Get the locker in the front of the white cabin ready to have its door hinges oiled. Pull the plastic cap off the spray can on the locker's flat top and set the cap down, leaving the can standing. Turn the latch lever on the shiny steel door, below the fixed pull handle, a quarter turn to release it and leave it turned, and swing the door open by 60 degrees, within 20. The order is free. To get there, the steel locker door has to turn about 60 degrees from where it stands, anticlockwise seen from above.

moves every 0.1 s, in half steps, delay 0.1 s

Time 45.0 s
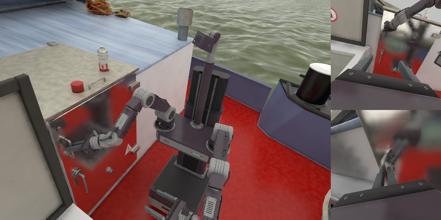C535 R393702435408538506506500600012e489637472 L503724383415510552553500585088e578684399

R594498468500484500500
R594498470500484500500
R597498472500482500500
R601498475500482498500
R603498477500482498500
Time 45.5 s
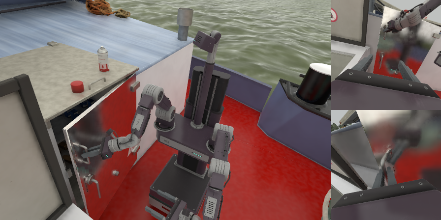C535 R418702425408537490489500599012e502631474 L503724382415510552553500585088e578684399

R604500481500482498500
R603500485500482498500
R603500489500482498500
R602500493502480498500
R604500495502480498500
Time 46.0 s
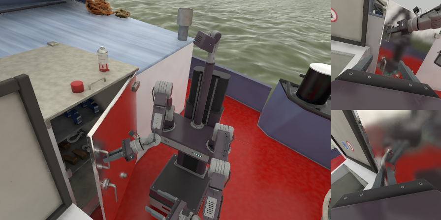C535 R446702419411537473471500596012e514626477 L504724382415510552553500585088e578684399

R603500499502480498500
R603500503502480498500
R602500505502480498500
R604500510502480498500
R603500514502480498500
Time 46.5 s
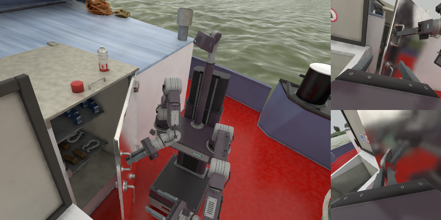C535 R475702418417537458454500589012e526624483 L504724382415510553553500585088e578684399

R601500517502480498500
R596500519502480498500
R590500520502482498500
R576500520502484498500
R562500517502486498500
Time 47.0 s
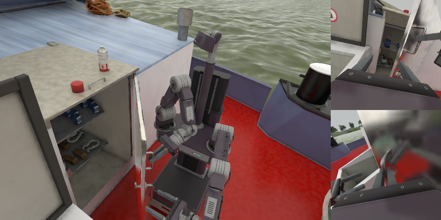C535 R502702422426537444440500580012e535623489 L504724382415510553553500585088e578684399

R546500515502490498500
R532500513502492498500
R517500509
hold
hold
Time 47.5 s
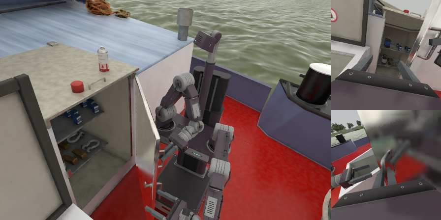C535 R512702425430537439434500576012e537623492 L504724382415510552553500585088e578684399

hold
R498500502502500498530
hold
hold
hold
R510494512
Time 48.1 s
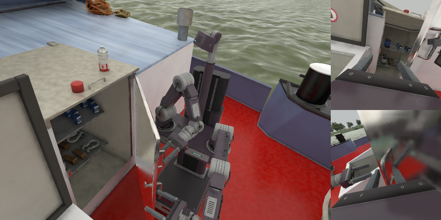C535 R511702425430538440435500576042e537622492 L504724382415510552553500585088e578684399

R527484524
R543474537500500500518
R553466550
R551468552
R538474544500500500500
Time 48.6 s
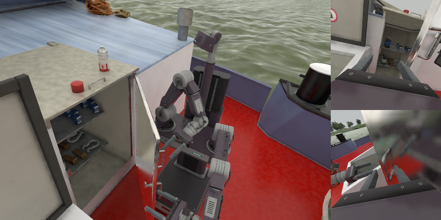C535 R521696433430538439434500575060e537621499 L504724382415510552553500585088e578684399

R522482528
R508492513
hold
R500498502
hold
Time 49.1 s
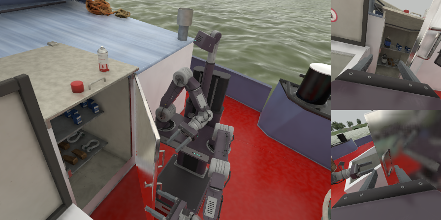C535 R525694438430538439434499575060e536620501 L504724382415510552553500585088e578684399

hold
hold
hold
hold
hold
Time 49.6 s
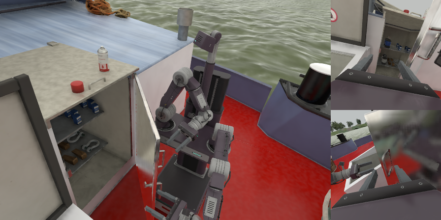C535 R525693438430538439434499575060e536620501 L504724382415510552553500585088e578684399

hold
hold
hold
hold
hold
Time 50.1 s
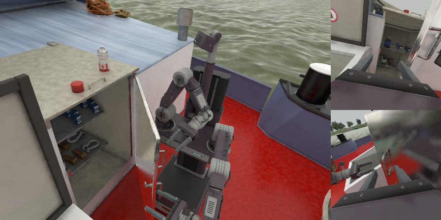C535 R525693438430538439434499575060e536620501 L504724382415510552553500585088e578684399

done
